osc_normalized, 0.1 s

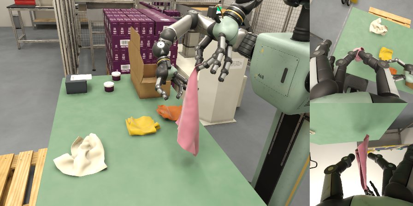R 533 -68 180, 2 82 -57, -100 2 1, 31, tips 0 -25 145, 23 103 129, 0 24 146, -23 101 131. L 531 120 379, 61 14 -78, 25 -97 3, 0, tips 0 2 142, 23 -77 145, 0 -8 149, -23 -78 145. Base. Camera 836 689 587, -26 -84 -48, -96 27 4

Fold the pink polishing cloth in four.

[0.000, 0.000, 0.000, 0.000, 0.000, 0.000, 0.49, 0.000, 0.000, 0.000, 0.000, 0.000, 0.000, 0.000, 0.000, 0.000, 0.000, 0.000, 0.000, 0.013, -0.002, 0.001, 0.017, -0.037, -0.074, 1.00, 0.000, 0.000, 0.000, 0.000, 0.000, 0.000, 0.000, 0.000, 0.000, 0.000, 0.000, 0.000, 0.000, 0.000, 0.000]
